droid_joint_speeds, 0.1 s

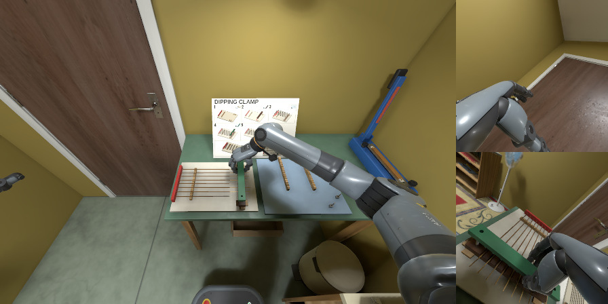R joints 49 41 -51 89 89 -66 -48, 586 -54 76, -3 0 -100, -2 100 0, 23, tips 16 25 124, 25 65 125, 6 64 125, -14 43 56. L joints -63 18 43 140 -104 -12 -121, 340 484 393, 99 -10 10, -8 -97 -24, 96, tips 17 13 122, 29 -106 123, 6 -107 125, -18 -107 121. Torso joints 711. Base. Head 0 46. Camera 156 0 648, 69 0 -73, 0 -100 0

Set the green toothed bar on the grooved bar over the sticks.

[-0.03, -0.01, 0.02, -0.02, 0.02, 0.02, -0.11, 0.92, 0.000, 0.000, 0.000, 0.000, 0.000, 0.000, 0.000, 0.000, 0.000, 0.000, 0.000, 0.000, 0.01, 0.00, 0.00, -0.01, 0.00, 0.01, 0.00, 0.00, 0.000, 0.000, 0.000, 0.000, 0.000, 0.000, 0.000, 0.000, 0.000, 0.000, 0.000, 0.000, 0.000, 0.000, 0.000, 0.00, 0.00, 0.00]
